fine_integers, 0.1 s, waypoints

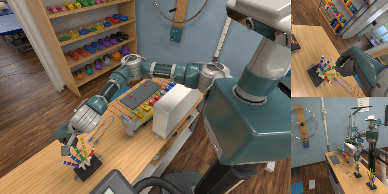R 630 -69 1018, 6 -6 -100, 96 -26 8, 4, tips 15 37 124, 21 54 125, 4 59 126, -13 51 122, -28 53 109. Base. Camera 340 265 1577, -4 -73 -68, -100 6 -1
62969,-6868,101772,24296,18480,172,430,1543,3708,12423,2112,5367,12512,359,5911,12576,-1292,5109,12151,-2762,5329,10869,0,0,0

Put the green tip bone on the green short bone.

62953,-6907,101736,24303,18481,163,706,1548,3527,12426,2113,5651,12526,362,6028,12581,-1293,5330,12154,-2762,5551,10870,-26,-3,-3
